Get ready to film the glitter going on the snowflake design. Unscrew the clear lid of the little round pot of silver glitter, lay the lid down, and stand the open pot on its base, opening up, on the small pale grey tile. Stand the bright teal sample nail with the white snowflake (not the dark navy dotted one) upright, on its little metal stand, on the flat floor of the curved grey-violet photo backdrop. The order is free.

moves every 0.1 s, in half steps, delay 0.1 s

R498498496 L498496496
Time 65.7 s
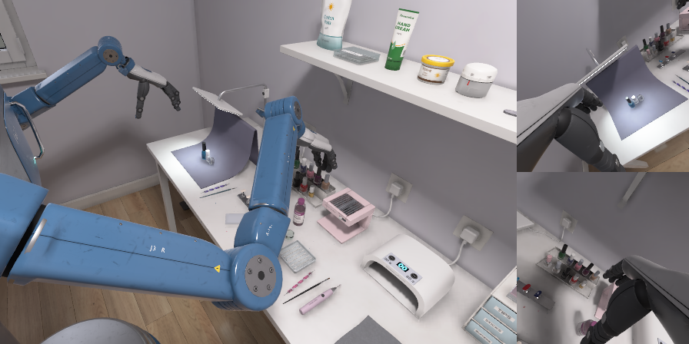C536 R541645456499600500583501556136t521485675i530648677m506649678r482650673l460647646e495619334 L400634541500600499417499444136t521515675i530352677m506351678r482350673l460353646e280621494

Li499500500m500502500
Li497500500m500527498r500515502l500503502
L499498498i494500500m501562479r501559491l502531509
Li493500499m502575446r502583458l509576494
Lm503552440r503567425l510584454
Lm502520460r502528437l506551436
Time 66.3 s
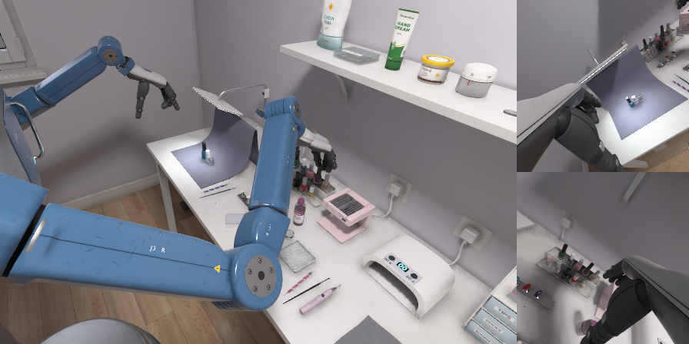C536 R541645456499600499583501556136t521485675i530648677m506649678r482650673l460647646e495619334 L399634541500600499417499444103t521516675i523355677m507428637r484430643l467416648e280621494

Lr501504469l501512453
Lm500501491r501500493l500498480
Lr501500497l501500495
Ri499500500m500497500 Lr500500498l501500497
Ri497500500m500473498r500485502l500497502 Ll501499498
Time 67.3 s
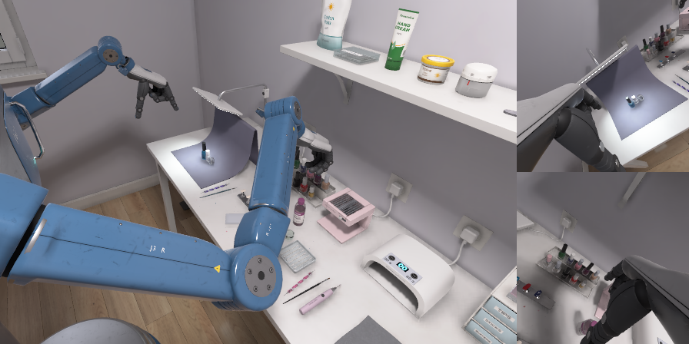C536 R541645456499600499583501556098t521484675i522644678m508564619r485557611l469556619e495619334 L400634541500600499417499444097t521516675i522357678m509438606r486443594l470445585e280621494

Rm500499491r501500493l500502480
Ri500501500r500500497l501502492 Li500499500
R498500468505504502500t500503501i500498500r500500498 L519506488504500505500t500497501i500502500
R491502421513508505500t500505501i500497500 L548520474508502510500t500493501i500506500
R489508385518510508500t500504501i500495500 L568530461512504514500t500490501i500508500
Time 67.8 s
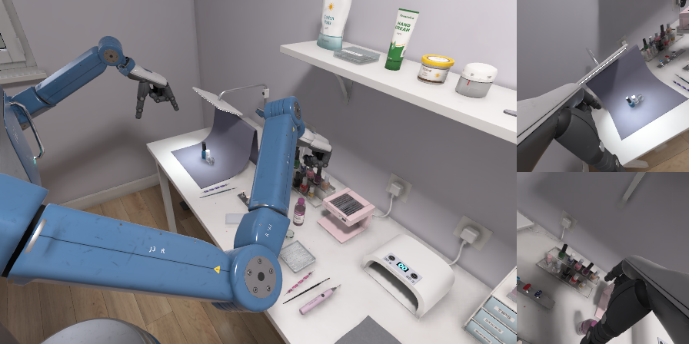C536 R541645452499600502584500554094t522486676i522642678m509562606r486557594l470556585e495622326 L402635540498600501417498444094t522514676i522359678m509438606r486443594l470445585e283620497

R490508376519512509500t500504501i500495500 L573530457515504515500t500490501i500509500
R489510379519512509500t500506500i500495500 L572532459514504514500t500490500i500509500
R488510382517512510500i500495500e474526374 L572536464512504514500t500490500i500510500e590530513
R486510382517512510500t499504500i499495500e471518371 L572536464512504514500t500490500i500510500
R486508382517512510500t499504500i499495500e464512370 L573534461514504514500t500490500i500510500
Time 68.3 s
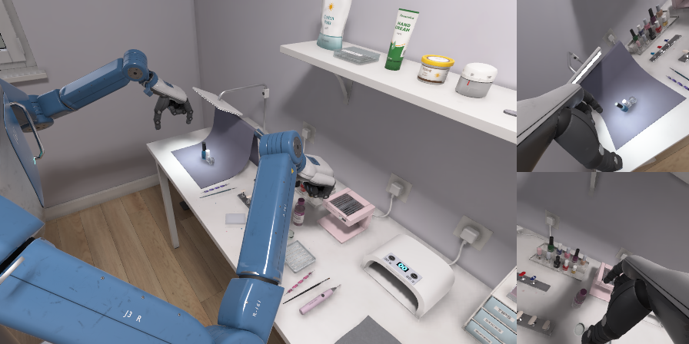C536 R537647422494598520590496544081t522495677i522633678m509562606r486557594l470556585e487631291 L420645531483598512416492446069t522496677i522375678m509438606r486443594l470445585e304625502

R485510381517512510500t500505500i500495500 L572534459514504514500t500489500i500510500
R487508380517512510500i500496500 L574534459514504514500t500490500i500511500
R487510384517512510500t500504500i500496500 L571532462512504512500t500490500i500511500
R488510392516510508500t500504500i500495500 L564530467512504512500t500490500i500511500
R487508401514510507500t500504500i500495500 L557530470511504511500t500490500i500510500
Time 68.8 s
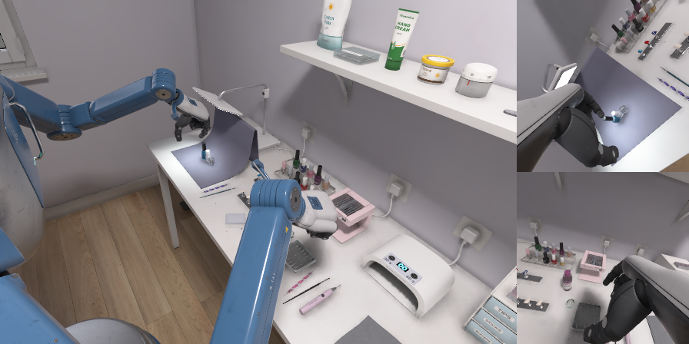C536 R532649393491592537594496533071t521501677i521625678m509562606r486557594l470556585e472630256 L439654521471592524416487448044t522480677i522392678m509438606r486443594l470445585e329631501

R489508410512510508500t500504500i500495500 L548530476510504509500t500490500i500505500
R489508416512508508500t500504500i500495500e460450402 L543530482508504510500t499490500i499505500
R489506420511508506500t500504500i500495500e463442405 L536528492508502508500t500499499i500504499l500500499
R488504425511508506500t500504500i500495500 L522526502t501490498i501515497m500500497r500499497l500500497
R488504429511506506500t500505500i500495500 L511526511502502499500t500498500i499502500m500499500r500499500l500500499
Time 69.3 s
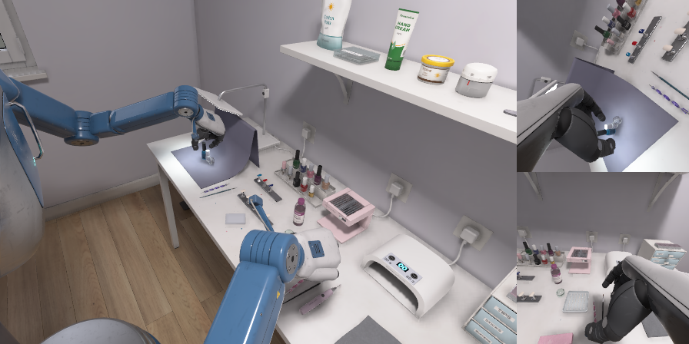C536 R529651369490586550597498524059t521508677i521616678m509562606r486557594l470556585e459619230 L451663517463587533416484448024t522467676i522405677m509438605r486443593l470445584e342634497

R488504429510506504500t500505500i500495500e434492449 L505526517t500498501i499498501m500500501r500500501l500500501
R487506427510508504500t500505500i500495500e411526468 L502530521t500495500i500503500m500500501r500500501l501500500
R488508423511508506500t500505500i500495500e395548481 L502532525t500499500i500499500m500500501r500500501l501500501
R490506428511508506500t500505500i500495500e402548493 L502530525
R492504456t500505500i500495500e442530500 L500516515
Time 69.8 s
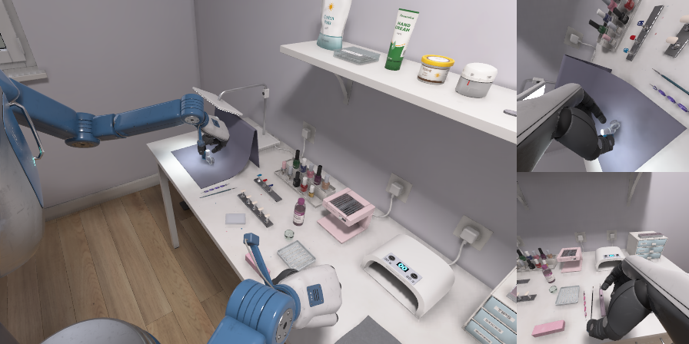C536 R527652352490580559598499518049t521515677i521609678m509562606r486557594l470556585e434624221 L452670522463587533416483449019t522462676i522406678m509438605r486443594l470445584e341635497

Rt500505500i500495500e484512504
Rt500505500i500495500
Rt500505500i500495500 L498498501
Rt500505500i500495500
Rt500505500i500495500
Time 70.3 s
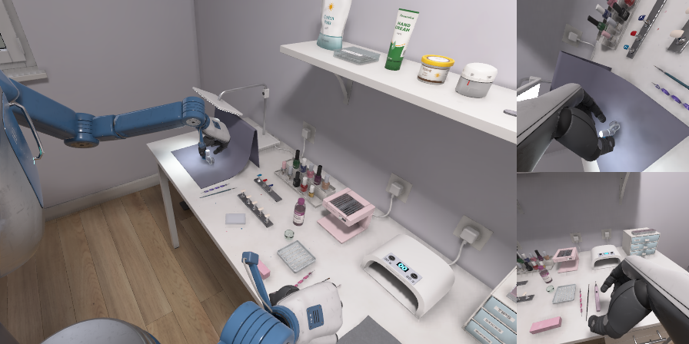C536 R526653348490579561599500516036t521524677i522601678m509561606r486557594l470556585e431625221 L453672523464587533415484449021t522464676i522404678m509438606r486443594l470445585e340635497

R496496500t500506500i500494500 L496496500
R494496502t500506500i499494500 L494496500
R494496502t500505500i499494500
Rt500505500i500494500
Rt500505500i500493500 L498498501
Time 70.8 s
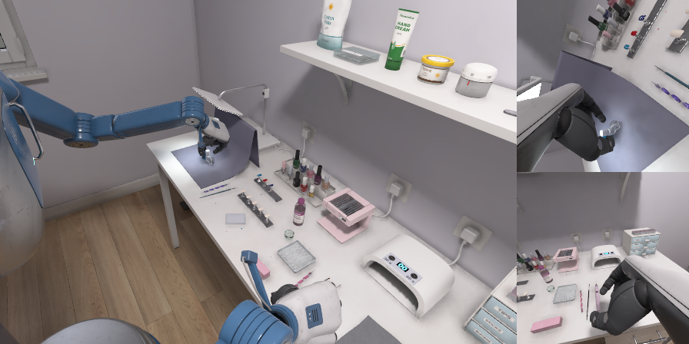C536 R526652349490579561599500517025t521531677i521594679m509561606r486557594l470556585e431625221 L452671523464587533415484449021t522464676i522404678m509438606r486443594l470445585e340635497

Rt500505500i501493500
Rt500505500i501493500
Rt500505500i501493500
Rt500505500i500493500
Rt500506500
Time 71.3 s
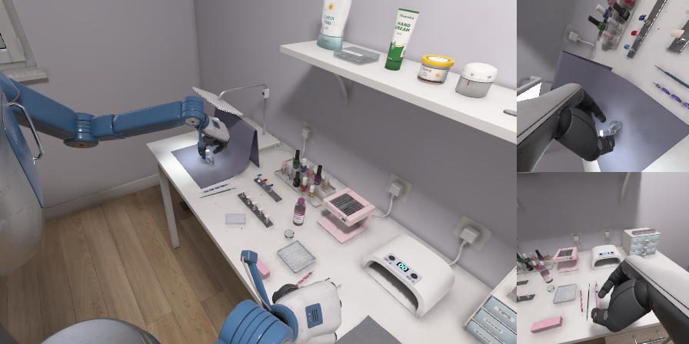C536 R526652349490579561599500517010t522540677i523582679m509561606r486557594l470556585e431625221 L452671524464587533415484449021t522464676i522404678m509438606r486443594l470445585e340634497

Rt500506500
Rt499506500
Rt499506500
Rt500506500
Rt500506500 L498500501
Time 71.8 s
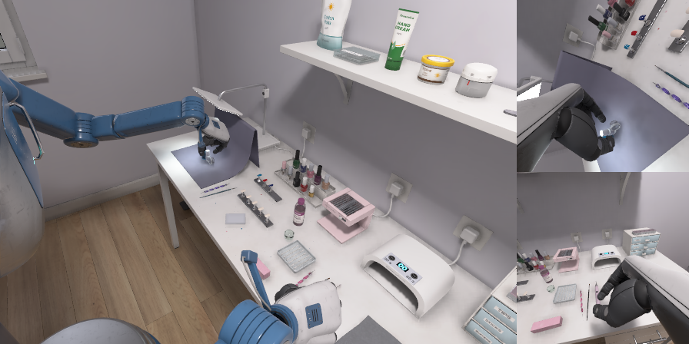C536 R526652349490579561599500517000t521549677i523579679m509561606r486557594l470556585e431625221 L452671524464587533415484449021t522464676i522404678m509438606r486443594l470445585e340634497

Rt500503499i500497499 L503510507
Rt500503500i500499500 L509524516
L511532521
Ri500501500 L511532521
L505528517
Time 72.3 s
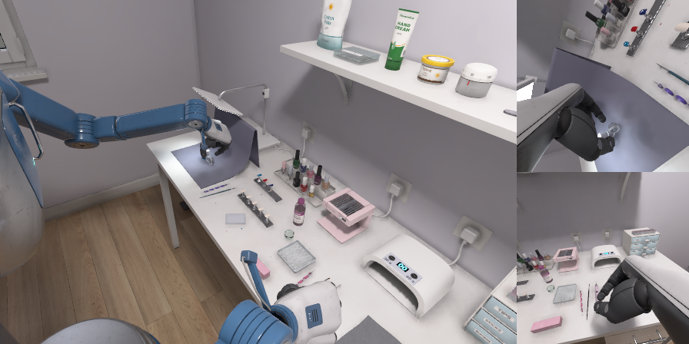C536 R526653348490579561599500516000t521554677i523578679m509561606r486557594l470556585e431625221 L455677527463587533416483449022t522464676i522404678m509438606r486443594l470445585e342635496

L499526513
L494526511
L489524511
L487524510
L487524510
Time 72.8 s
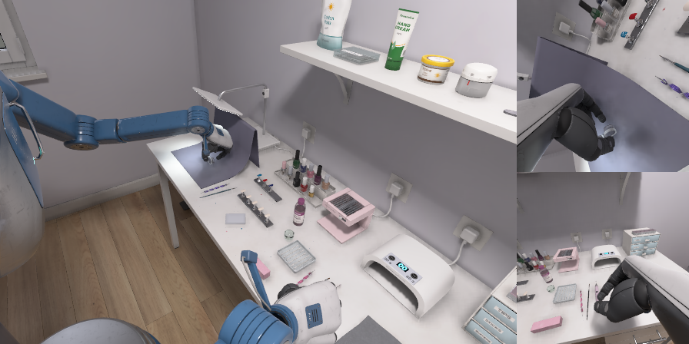C536 R526652348490579561599500517000t521554677i523578678m509562606r486557594l470556585e431625221 L454685531463587533416484449022t522464676i522404678m509438606r486443594l470445585e340636495

L492514506
L493508503
Li499497501
L494506502i499496501
Lt499499500
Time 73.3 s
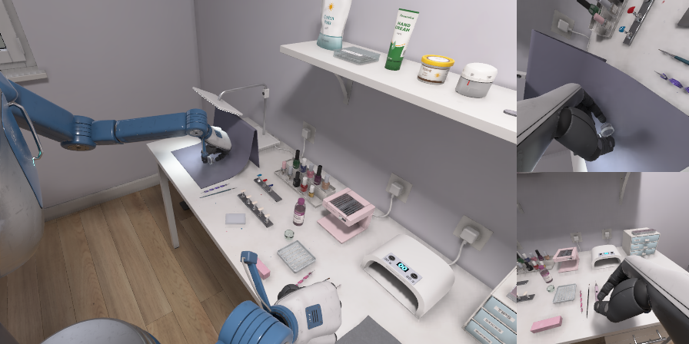C536 R526653348490579561599500517000t521554677i523578678m509562606r486557594l470556585e431625221 L454686531465587534415485449020t522464677i522406677m509438606r486443594l470445585e338637495

Lt500495500
Lt500492500i500496501
Lt500490500
Lt500490500
Lt500501499i499500500m500500499r500500499l500500499
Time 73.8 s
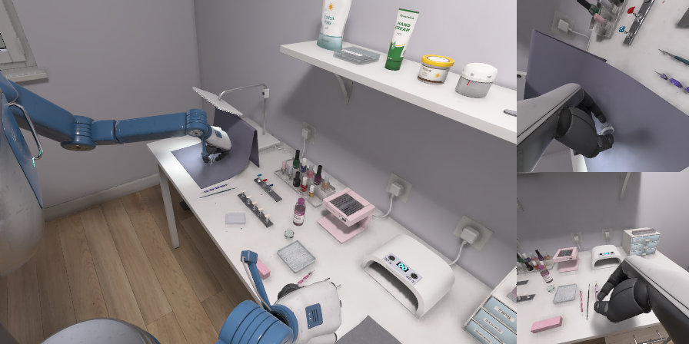C536 R526652348490579561599500517000t521554677i523578678m509562606r486557594l470556585e432625221 L454686531465587534415485449009t521453677i522406677m509438606r486443594l470445585e338637495

Lt500500499i500503500m500500497r500500497l500499497
Lm500501495r500500496l501500496
Lm500500495r500500496l501499496
L492506501m500500496r500500496l500499497
Lm500499497r500499497l500499498
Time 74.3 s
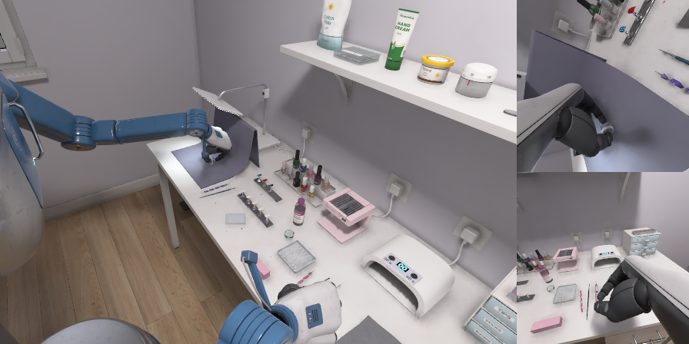C536 R526653348490579561599500517000t521554677i523578678m509562606r486557594l470556585e431625221 L454686531465587534415485449009t522453676i522407677m509438600r486443589l470443580e338637495

Lm500500498r500499498l500500498
Lm500500498
Lr500499499
hold
hold
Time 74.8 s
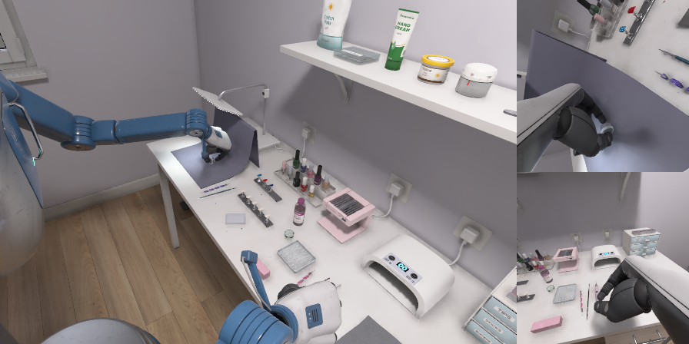C536 R526652348490579561599500517000t521554677i523578678m509562606r486557594l470556585e431625221 L454686531465587534415485449009t522453676i522407677m509438597r486441586l469443578e338637495

hold
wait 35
L498492496
L504478490
L512466486t500497499i500505499
L514462488t500496499i500505499m500499499r499500498l501499499
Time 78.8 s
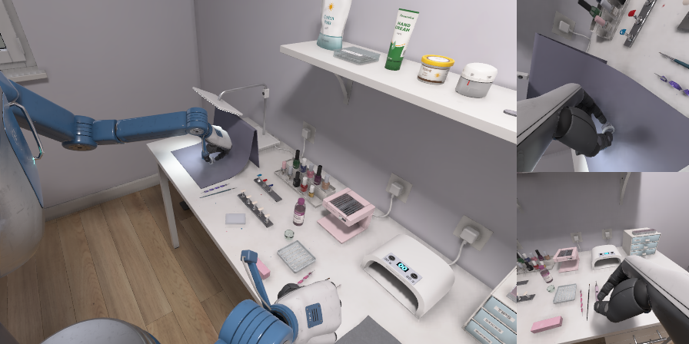C536 R526652349490579561599500517000t521554677i523578678m509562606r486557594l470556585e431625221 L455682530464587533415485449007t522452675i522409677m509438597r486441586l469443578e340636495

L512462486t500501501i499499501m499500509r500502508l501501507
L512466486t500501502i500500502r500502508
L508478492t500500501i500504501
Lt500497500l500500501
Lt500496500i500507500
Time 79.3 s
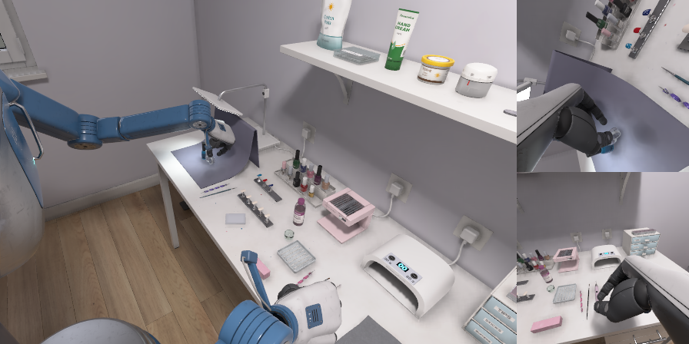C536 R526652348490579561599500517000t521554677i523578678m509562606r486557594l470556585e431625221 L458676527464587533415484449003t522450676i522414678m508438605r486443594l470445585e344635496

Lt500499499i500503499
Lt500494499i501507498m500500497r500499498l500500498
Lt500502500i500501500m501500500r500499500l501500500
Lt500498500i500503500m500500499r500500499l501500500
L497500499t500494498i501507498m500500496r500500496l500499497
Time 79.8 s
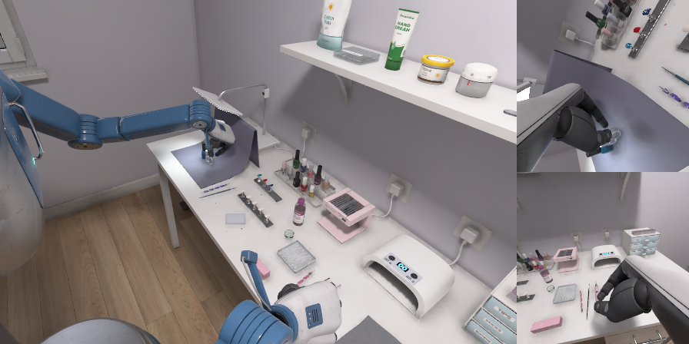C536 R526652348490579561599500516000t521554677i523578678m509562606r486557594l470556585e431625221 L458676527464587533415484449000t522447676i523421677m509438604r486443593l470444584e344635496

Lt501489497i502511496l501500496
L498500501t500503501i500497501m500500502r500500502l500500502
Lt500503501i500497501m500500502r500500502l500500502
Lt500505502i499494502m500500503r500500503l500500503
L496500500t500507501i499492501m500500502r500500502
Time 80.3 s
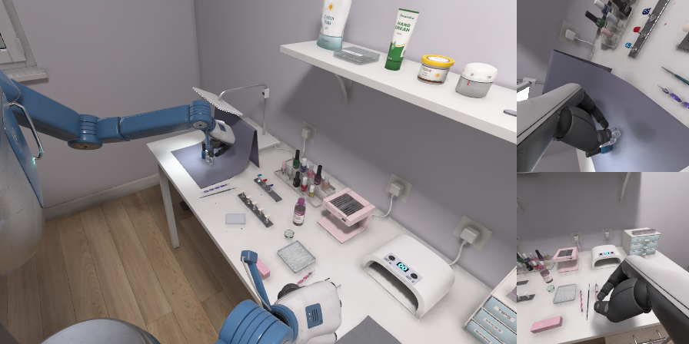C536 R526652348490579561599500517000t521554677i523578678m509562606r486557594l470556585e431625221 L458676527464587533415484449000t522447676i523421677m509438604r486443592l470444584e344635495

L496502502t499509501i498490501
L496502502t499511500i498489500
L497502503t500511500i499489500e502496504
L497504503t500509500i499491500e502496504
L497504503
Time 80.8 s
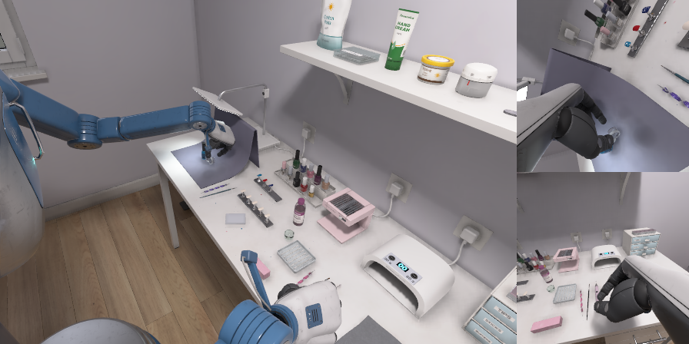C536 R526652348490579561599500517000t521554677i523578678m509562606r486557594l470556585e431625221 L457677528464587533416484449019t521462677i522405678m509438606r486443594l470444585e344635496

L496504502t500502500
L496502502i500499500
L496502502
L496504502
L497504503
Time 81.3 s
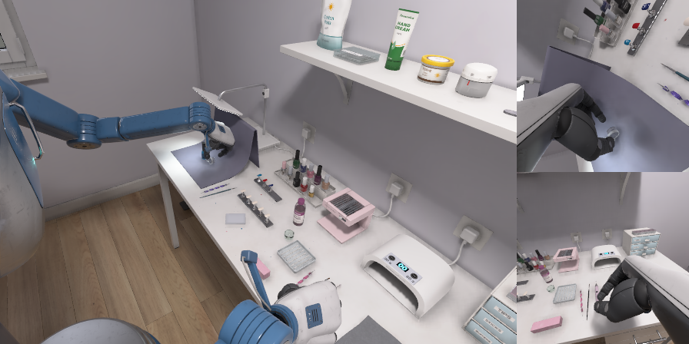C536 R526652348490579561599500517000t521554677i523578678m509562606r486557594l470556585e431625221 L457679529464587533415484449022t521464677i522403678m509438606r486443594l470444585e343635496

L497504503
L496502502
L494502502
L493506505
L492514508
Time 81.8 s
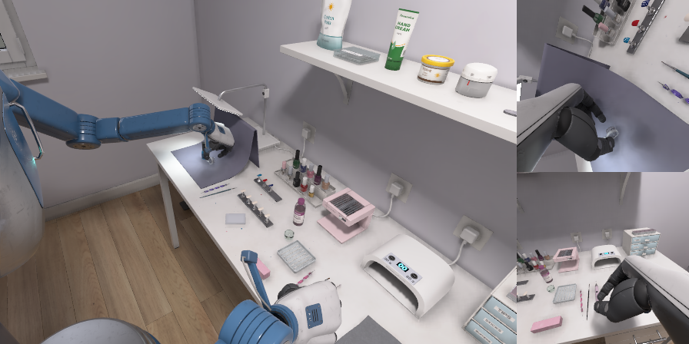C536 R526652348490579561599500517000t521554677i523578678m509562606r486557594l470556585e431625221 L456681530464587533416484449022t521464677i522403678m509438606r486443594l470444585e342635496

L490520508
L489522509
L488522507
L488522507
L490516506
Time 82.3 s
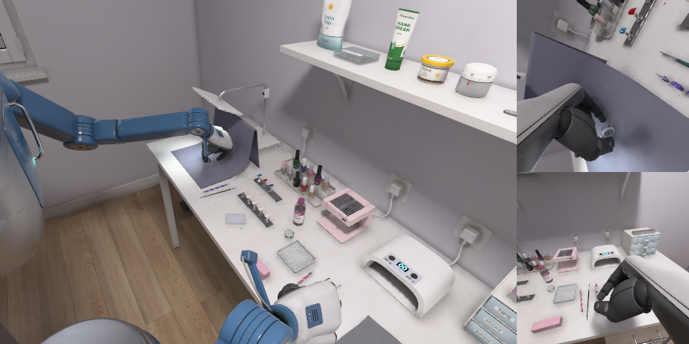C536 R526652348490579561599500517000t521554677i523578678m509562606r486557594l470556585e431625221 L454686531464587533415485449021t521464677i522406677m509438605r486443594l470444585e340636495

L491514504
Li499496501
Li499495502
Li500494502
Lt501496500i500499501
Lt500492500i500502501
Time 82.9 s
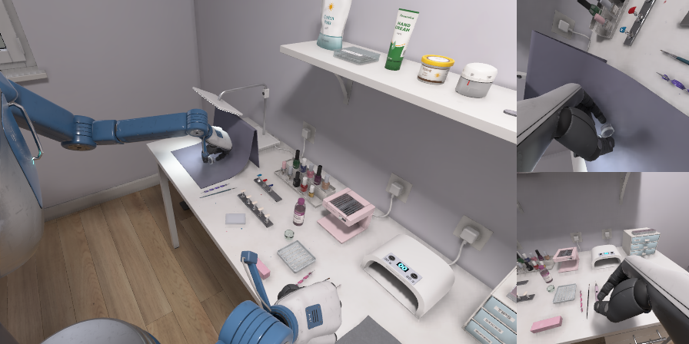C536 R526653348490579561599500517000t521554677i523578678m509562606r486557594l470556585e431625221 L454686532465587534415486449020t521464677i522407677m509438605r486443594l470444585e339636495

Lt500490500i501506501m499500500
Lt500489500
Lt500499500i501500500
Lt500499499i501503499m499500499r500500498l500500499
Lt501499498i502504498m499500496r500500496l500500497
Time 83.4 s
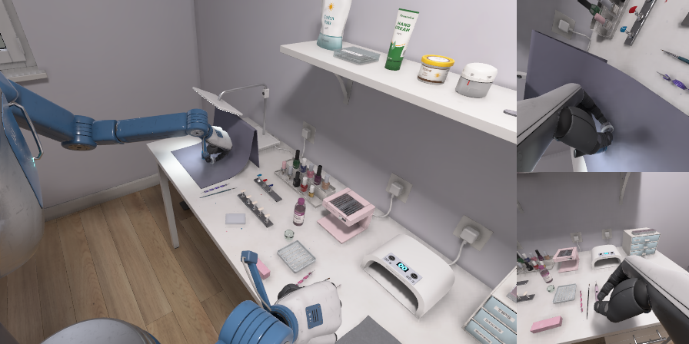C536 R526653348490579561599500517000t521554677i523578678m509562606r486557594l470556585e431625221 L454686532465587534415486449008t521454677i522411678m508438605r486443594l470444584e339636495

Lm499500495r500500496l501500496
Lm499500495r499500496l501499496
Lm499500496r499499497
hold
L493510499i502503500r500499499l500500499
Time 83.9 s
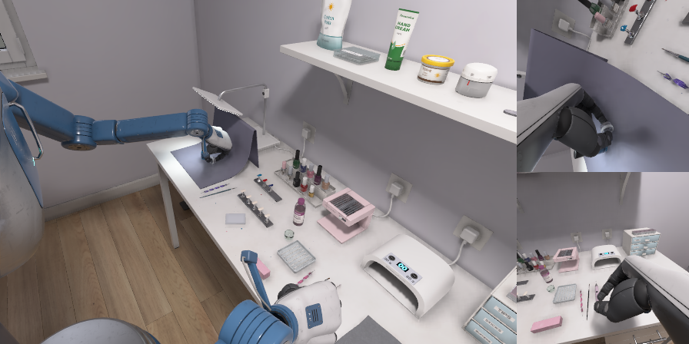C536 R526652348490579561599500517000t521554677i523578678m509562606r486557594l470556585e431625221 L454686532465587534415486449005t522451675i523413677m507437599r486442588l470443580e339636495

hold
Lm499500499
hold
hold
Li502502499
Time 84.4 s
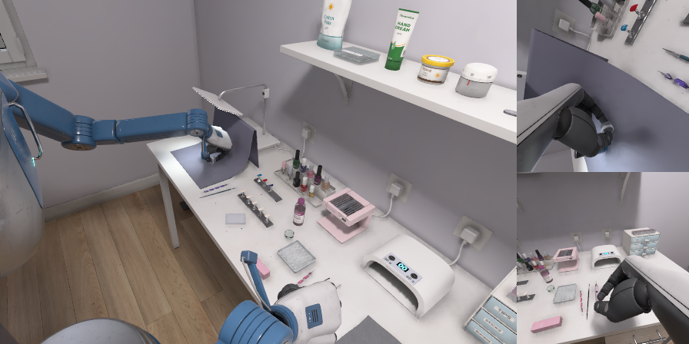C536 R526652348490579561599500517000t521554677i523578678m509562606r486557594l470556585e431625221 L454686533465587534415486449005t522451675i524413677m506437598r486442587l469443579e339636495

Lm499501500
hold
Lm499500500
Li501502500
Lm499500500
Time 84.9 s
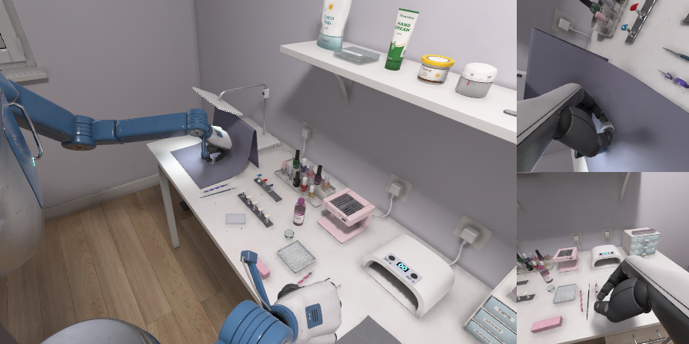C536 R526652348490579561599500517000t521554677i523578678m509562606r486557594l470556585e431625221 L454686533465587534415486449005t522451675i525413677m505438598r486442587l469443579e339636495

hold
hold
Li502502500m499500500
hold
hold
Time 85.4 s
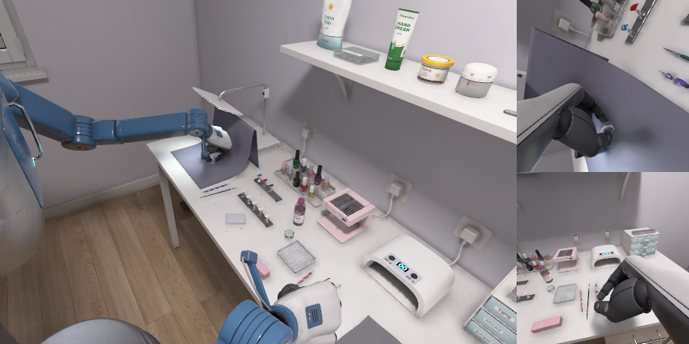C536 R526652348490579561599500517000t521554677i523578678m509562606r486557594l470556585e431625221 L454686533465587534415486449004t522451675i526414677m504438598r486442587l469443579e339636495

Lm499500500
hold
hold
Li502502500m499500500
hold
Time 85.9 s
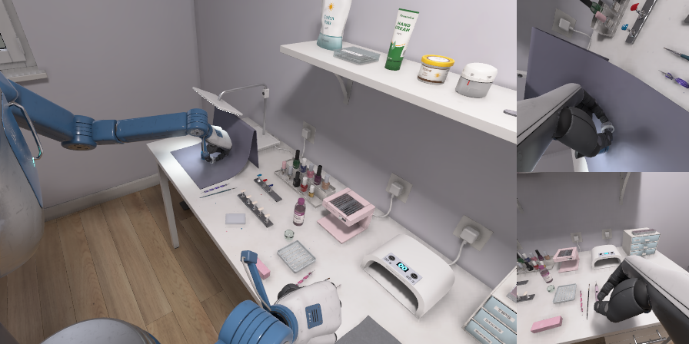C536 R526652348490579561599500517000t521554677i523578678m509562606r486557594l470556585e431625221 L454686533465587534415486448004t522452675i527414677m504438597r486442587l469443579e339636495

hold
Li501501500
Lm499500500
hold
hold
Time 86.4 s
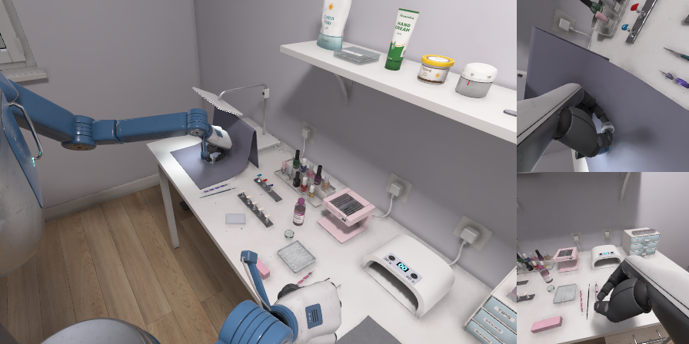C536 R526652348490579561599500517000t521554677i523578678m509562606r486557594l470556585e431625221 L454686533465587534415486448004t522452675i528415677m503438597r486442587l469443579e339636495

hold
Li502501500
Lm499500500
hold
Li501500500
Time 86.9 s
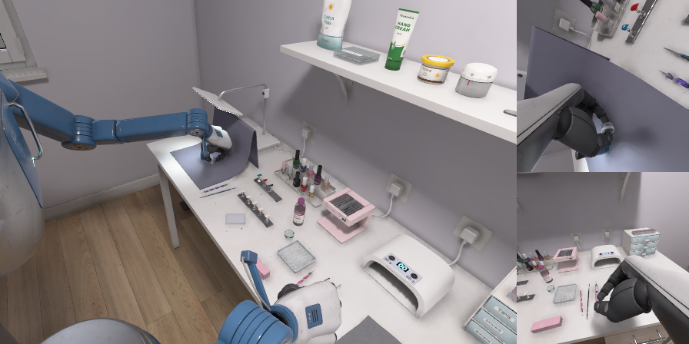C536 R526652348490579561599500517000t521554677i523578678m509562606r486557594l470556585e431625221 L454686533465587534415486448004t522452675i529415676m502438597r486442587l469443579e339636495

Lt500499500
hold
hold
hold
hold
hold
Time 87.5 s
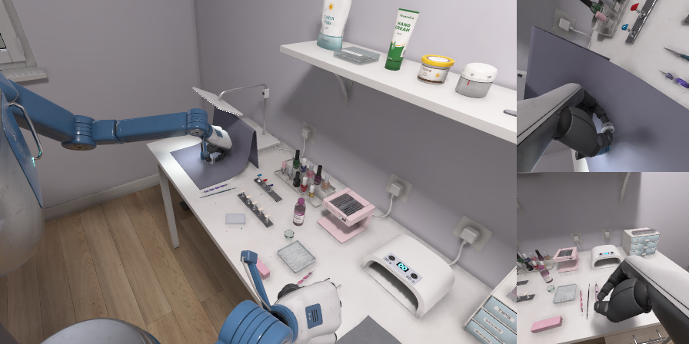C536 R526652348490579561599500517000t521554677i523578678m509562606r486557594l470556585e431625221 L454686533465587534415486448004t522452675i529415676m502438597r486442587l469443579e339636495

hold
Lm499500500
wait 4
L495508493i502500501
L495502493
L496498495
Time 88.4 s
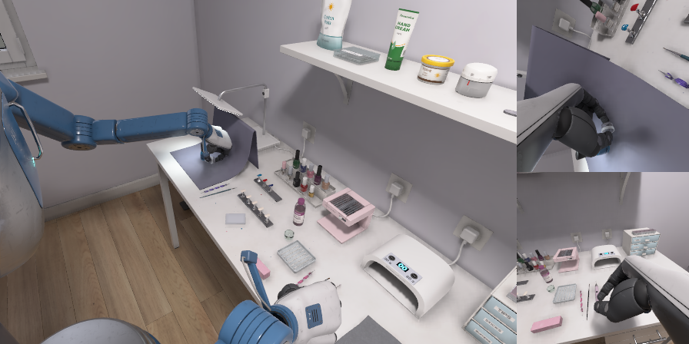C536 R526652348490579561599500517000t521554677i523578678m509562606r486557594l470556585e431625221 L454685532464587534415485449004t522452675i530415677m502438597r486442587l469443579e339636495

L496494495
L500486494i500501500
L504478494i499501499r500500499
L511470489t500498500i499502499m499500499l501500499
L515468485t500497499i500503499r500499498l501499498
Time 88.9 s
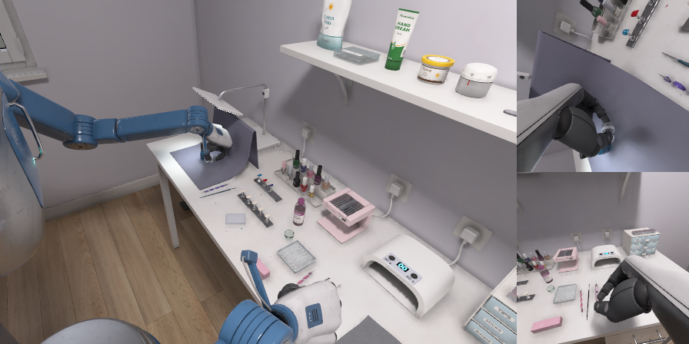C536 R526652348490579561599500517000t521554677i523578678m509562606r486557594l470556585e431625221 L455681531464587533415485449003t522452675i530415677m502438597r486442587l469443579e341636496

L518466482t500496499i500503499m499499498r500499497
L517468484t500495499i500504499m500499497r500499497l500499498
L509478490i499505499m500499497r500500497l500500498
Lt501494498i500506498m500499497r500500497l500500498
Lt501494498i499507498r500499497l501499498
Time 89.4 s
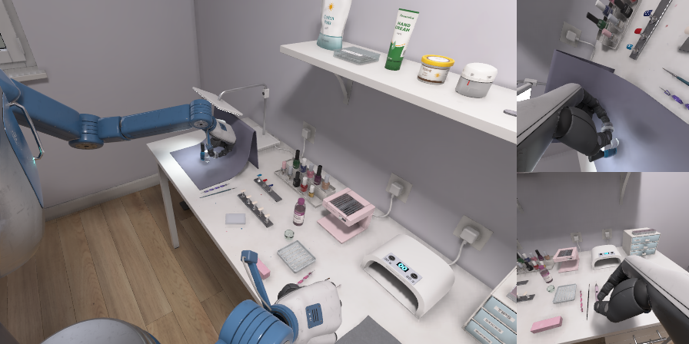C536 R526652348490579561599500517000t521554677i523578678m509562606r486557594l470556585e431625221 L459675527464587533415484449002t521450675i530416677m502437593r485440583l469442575e345635496

Lt501492497i499508497m499499498l501499498
Lt501492498m501500498r500499498l500499498
Li498508498m502500498r500499498
Li497508498m503500498
L501498491497506499500m503500499
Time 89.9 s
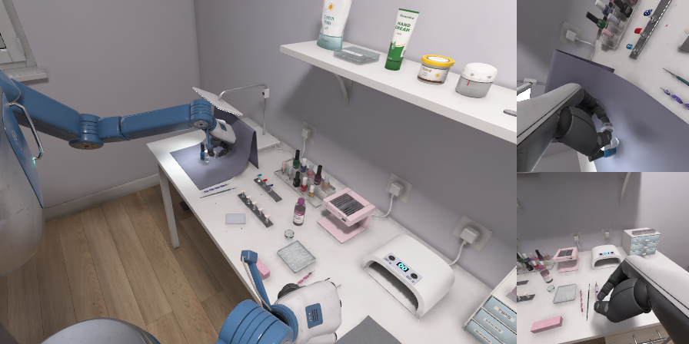C536 R526652349490579561599500517000t521554677i523578678m509562606r486557594l470556585e431625221 L459675527464587533415484449002t521450675i528416677m505436590r485439580l468441573e345635496

L504498457489526500500t502490498i498510497r500500499
L508496425480548499500m502500499e472492511
L508494410476560499500t502489497i499511497
L510494409476560499500m501499500
L510496409474560500500t502488496i500512496m501499500l501500500
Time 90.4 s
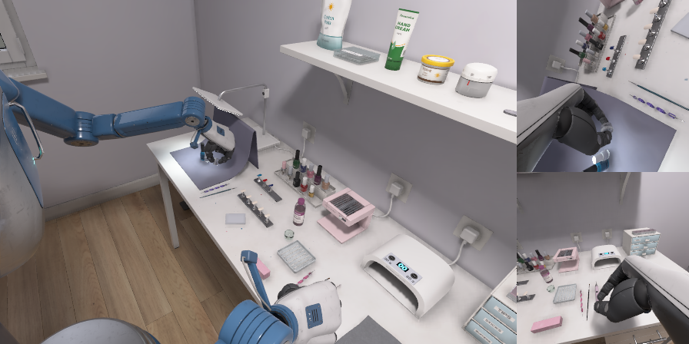C536 R526652348490579561599500517000t521554677i523578678m509562606r486557594l470556585e431625221 L462675507478592532403478495002t521450675i525416677m507436589r486439580l468441572e339633498

L512496408472560501500t502488497
L513494410471560499500m501500500
L513496410471560499500
L511496411471560499500i500513496m501500500
L514496412472560501500
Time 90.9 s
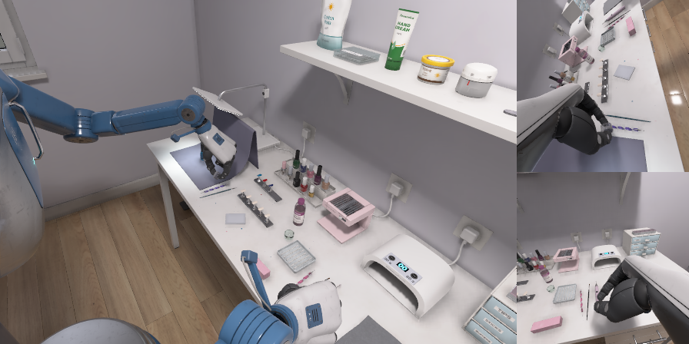C536 R526652348490579561599500517000t521554677i523578678m509562606r486557594l470556585e431625221 L465675484490597520414482548002t520450676i524416677m509436588r486439579l469441572e341631500

L515500416472558501500
L515510422474552500500t502487496i502513496
L515528442483532501500
L514540462
L510544476
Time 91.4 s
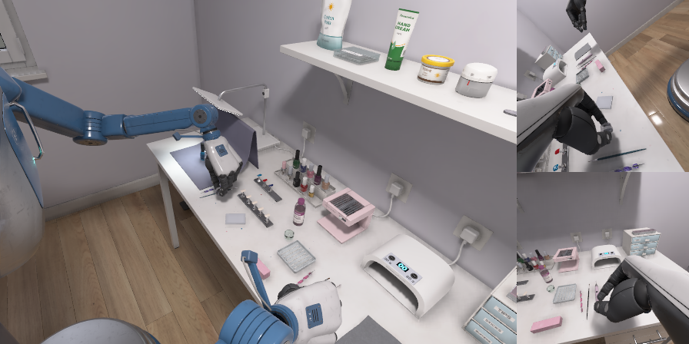C536 R526653348490579561599500517000t521554677i523578678m509562606r486557594l470556585e431625221 L469680466494600508437490577002t520450676i523416677m509436588r486439579l469441572e350633496

L507536486
L502526495
L499516498
L498508501
hold
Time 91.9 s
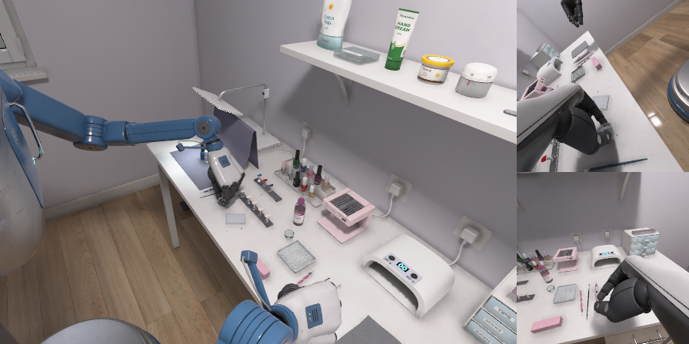C536 R526652348490579561599500517000t521554677i523578678m509562606r486557594l470556585e431625221 L471687464494600507437491577002t520450676i523416677m509436588r486439579l469441572e350636494

hold
hold
hold
hold
hold
